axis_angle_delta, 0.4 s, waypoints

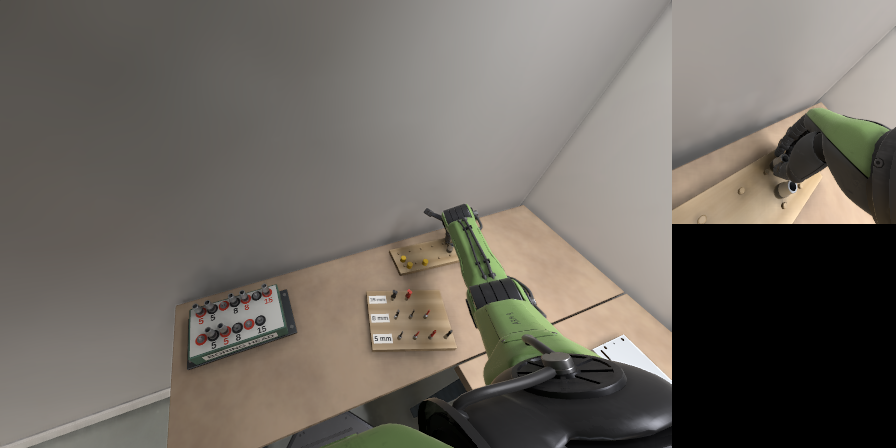R 543 -562 49, 1 -3 -100, 48 -88 3, 10, tips 15 34 125, 24 58 126, 6 59 126, -10 40 66. Base. Head -17 49. Camera 125 -23 755, 63 -20 -75, -30 -96 0

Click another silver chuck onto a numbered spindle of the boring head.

position: 0.0 0.0 0.2; gripper: 0.0; thumb: 0.2 1.5 -0.5; index: -0.1 -0.5 -0.2; middle: 0.0 -0.5 -0.2; ring: 0.0 0.0 -0.3
base: 0.0 0.0 0.0
head: 0.2 0.0
